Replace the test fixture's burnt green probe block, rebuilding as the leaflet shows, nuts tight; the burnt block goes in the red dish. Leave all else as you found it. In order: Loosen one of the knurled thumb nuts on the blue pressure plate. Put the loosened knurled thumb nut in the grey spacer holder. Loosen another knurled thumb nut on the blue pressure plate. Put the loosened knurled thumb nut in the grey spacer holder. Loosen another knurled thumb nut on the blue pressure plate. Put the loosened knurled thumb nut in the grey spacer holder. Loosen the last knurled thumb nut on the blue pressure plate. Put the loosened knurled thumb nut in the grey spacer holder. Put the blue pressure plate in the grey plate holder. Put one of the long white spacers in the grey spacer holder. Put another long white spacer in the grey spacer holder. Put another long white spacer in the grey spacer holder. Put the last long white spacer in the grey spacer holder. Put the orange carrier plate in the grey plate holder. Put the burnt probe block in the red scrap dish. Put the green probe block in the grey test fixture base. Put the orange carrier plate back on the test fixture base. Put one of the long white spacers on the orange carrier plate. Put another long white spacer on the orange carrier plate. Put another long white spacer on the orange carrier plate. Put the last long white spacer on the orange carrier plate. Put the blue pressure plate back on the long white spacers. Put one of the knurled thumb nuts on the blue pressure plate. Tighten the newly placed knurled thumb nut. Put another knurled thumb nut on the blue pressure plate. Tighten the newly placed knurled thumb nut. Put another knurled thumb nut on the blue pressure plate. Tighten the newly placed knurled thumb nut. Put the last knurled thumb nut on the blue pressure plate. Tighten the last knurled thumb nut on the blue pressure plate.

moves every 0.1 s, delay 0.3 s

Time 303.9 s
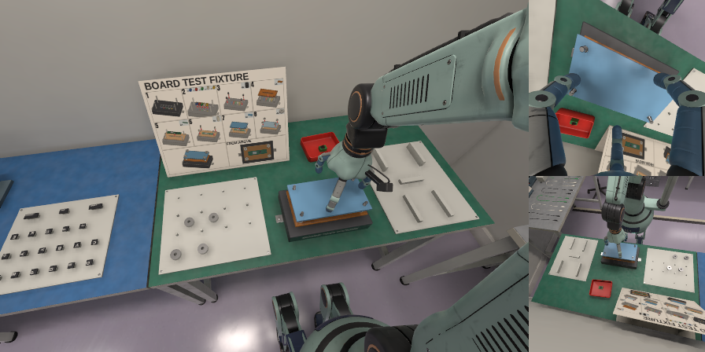C556 R539625323500600500400500501112t500437647i555532647m444532647e546508256 E490556

R439501493500523501500t500508500i490494500m510495500
R439500493500522501500t500509500i490494500m510494500
R439500494500522501500t500509500i489494500m510494500
R439501494500522501500t500508500i489494500m510494500
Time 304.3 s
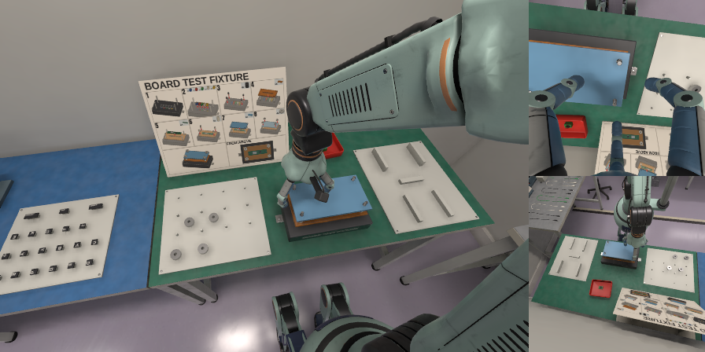C556 R513625320501600500406501534090t500442647i543525647m455526647e542510260 E490556

R438501494500522502500t500511500i489494500m511494500
R438503494500522502500t500512500i495497500m506496500
R439506494500522501500t500512500i496498500m505497500
R440512494500523501500t500506499m502498499
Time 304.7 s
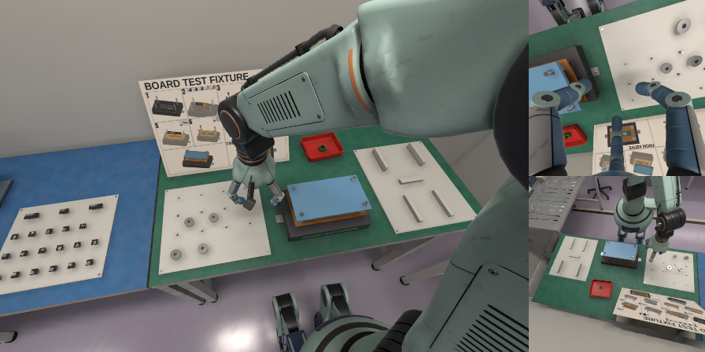C556 R486625318501600500422501563064t500453647i531518647m467519647e532513267 E490556

R441520494500523501500t500506498i491495497m511494497
R448530494500522501500t500506500i499499500m502499500
R457541495500523501500t500508498i492495497m508495497
R471543497500521501500t500502501i504502501m497502501
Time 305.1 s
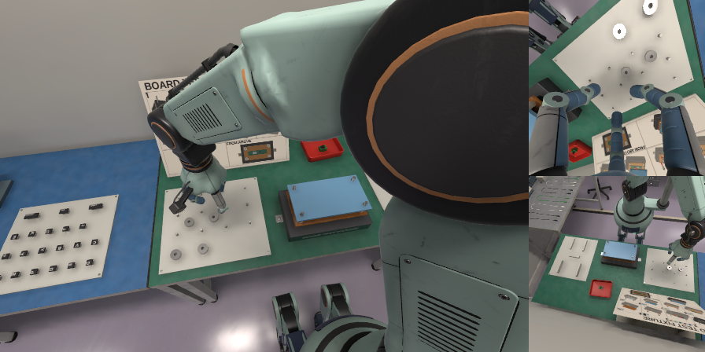C556 R460629315501600500448501585047t500466647i525515647m473515647e517521273 E490556

R485540499500517501500i503502501
R494527500501511501500
R499512500
R500503500500501501500
